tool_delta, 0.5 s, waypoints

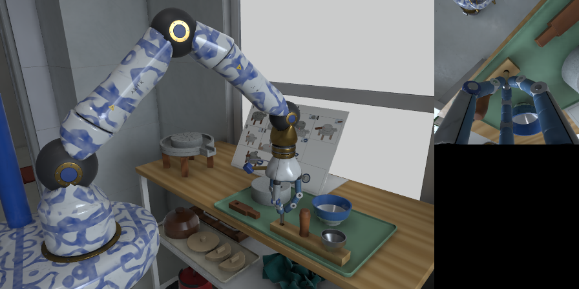R 156 443 768, 0 100 -1, 55 1 83, 6, tips 0 -11 146, 9 6 146, -10 6 146. Base. Camera 521, -1 32 95, 100 4 0

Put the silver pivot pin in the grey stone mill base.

R499499457500500500494t500513493i483490489m517490489
